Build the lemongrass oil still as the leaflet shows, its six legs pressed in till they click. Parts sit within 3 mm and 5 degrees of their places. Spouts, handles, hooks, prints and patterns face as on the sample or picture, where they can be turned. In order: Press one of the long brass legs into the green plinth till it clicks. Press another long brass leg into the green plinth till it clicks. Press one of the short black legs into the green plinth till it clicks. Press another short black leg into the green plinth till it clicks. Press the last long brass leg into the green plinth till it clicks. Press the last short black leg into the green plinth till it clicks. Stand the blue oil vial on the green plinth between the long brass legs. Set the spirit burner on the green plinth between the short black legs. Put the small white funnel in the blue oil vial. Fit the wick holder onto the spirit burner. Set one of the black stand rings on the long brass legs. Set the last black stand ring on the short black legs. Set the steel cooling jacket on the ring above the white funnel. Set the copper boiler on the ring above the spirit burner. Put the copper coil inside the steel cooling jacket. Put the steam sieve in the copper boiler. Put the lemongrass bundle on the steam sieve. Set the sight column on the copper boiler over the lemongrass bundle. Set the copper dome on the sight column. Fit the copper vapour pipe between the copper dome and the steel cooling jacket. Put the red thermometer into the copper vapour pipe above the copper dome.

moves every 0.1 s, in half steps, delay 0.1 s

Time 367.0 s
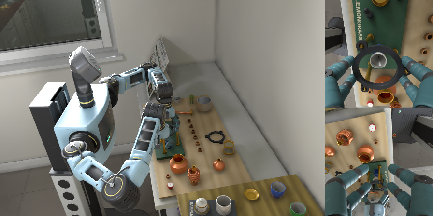C534 R482706495501594534400500500031t519476631i519523631m481523631r481478631e455678409 L487736554499600497599502517077t519545631i519451631m481451631r481545631e465694627

L498500499t500511500i500491500m500491500r500510500
Lt500508500i500494500m500494500r500508500
L498500499i500499500m500499500
hold
hold
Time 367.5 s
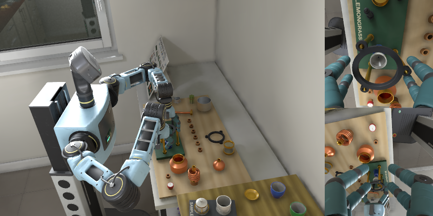C534 R482706495501594534400500500031t519476631i519523631m481523631r481478631e455678409 L487736554498600497599502517094t519555631i519445631m481445631r481554631e465694627

L498498499
L498486499
L500472500
L508456503501496498500
L520446505500492500500
L549450512500486500500
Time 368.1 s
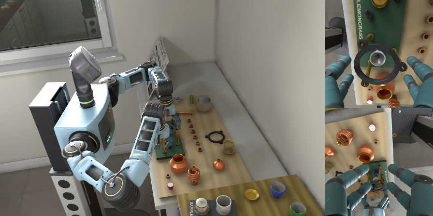C534 R482706495501594534400500500031t519476631i519523631m481523631r481478631e455678409 L488731554499600497598502518093t519555631i519445631m481445631r481554631e465693627

L576462520500478500500
L602482529501470498500
L618500532503466499500
L626516534503462499500
L628530535503462499500
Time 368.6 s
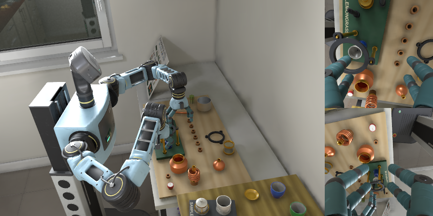C534 R482706495501594534400500500031t519476631i519523631m481523631r481478631e455678409 L506726558499600497594502534093t519555631i519445631m481445631r481555631e468691624

L625542536503462497500
L623550536503462497500
L619560534503460497500
L616568533503460497500
L608580530504460495500
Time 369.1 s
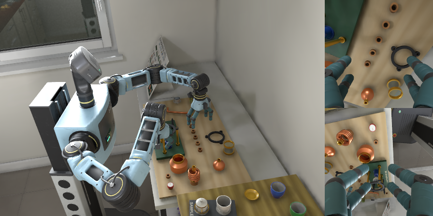C534 R482706495501594534400501500031t519476631i519523631m481523631r481478631e455678409 L531735565498600498581502558093t519555631i519445631m481445631r481555631e474693617

L600588528504462495500
L583594524503464497500
L563594519503468497500
L538582513503476497500
L521564507
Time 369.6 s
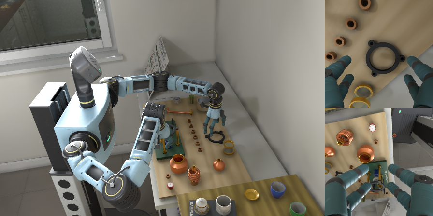C534 R482706495501594534400500500031t519476631i519523631m481523631r481478631e455678409 L548753570498600500565501576093t519555631i519445631m481445631r481555631e480698606

L508538503501492496500
L502520501
hold
hold
hold
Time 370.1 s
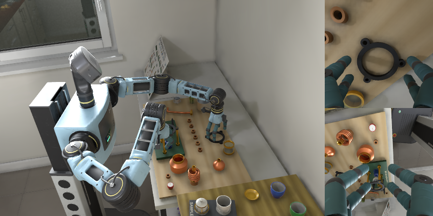C534 R482706495501594534400500500031t519476631i519523631m481523631r481478631e455678409 L550759571500600500561500579093t519555631i519445631m481445631r481555631e481700603

hold
L498510499
L496520499
L496528499
L496528499
L497524501
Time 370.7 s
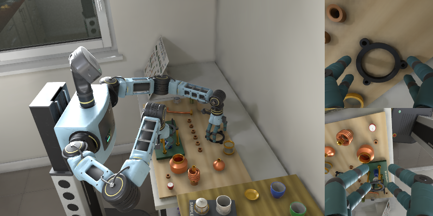C534 R482706495501594534400500500031t519476631i519523631m481523631r481478631e455678409 L550762571500600500561500579093t519555631i519445631m481445631r481555631e481701603

L497518501
L497512501
hold
hold
hold
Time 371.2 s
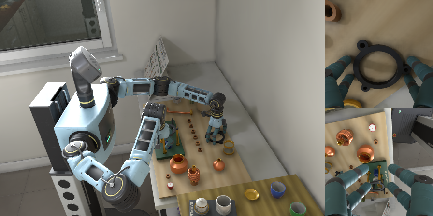C534 R482706495501594534400500500031t519476631i519523631m481523631r481478631e455678409 L550765571500600500561500579093t519555631i519445631m481445631r481555631e481703602

Lt500494500i500506500m500506500r500495500
Lt500487500i500512500m500512500r500489500
Li500512500m500512500r500488500
Lt500494500i500506500m500506500r500489500
Lt499500500i500506500m500506500r500495500
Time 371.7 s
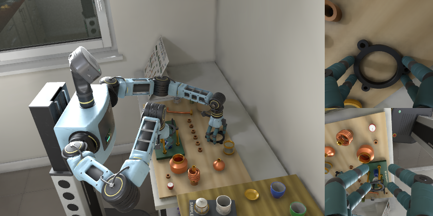C534 R482706495501594534400500500031t519476631i519523631m481523631r481478631e455678409 L550765570500600500561500579078t519546631i519452631m481452631r481547631e481703602

Li500501500m500501500r500495500
Lt500495501i500507501m500507501r500494501
Lt500490500i500513500m500513500r500488500
Lt500487500i500519500m500519500r500483500
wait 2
L497500501
L497494501
L497484501
L497472501
L498460499
L496454499
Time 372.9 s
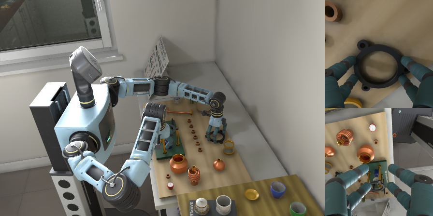C534 R483706495500594534400500500031t519476631i519523631m481523631r481478631e455678409 L550764571500600500561500579074t519544631i519454631m481454631r481544631e481702603

L496464499
L496478499
hold
hold
hold
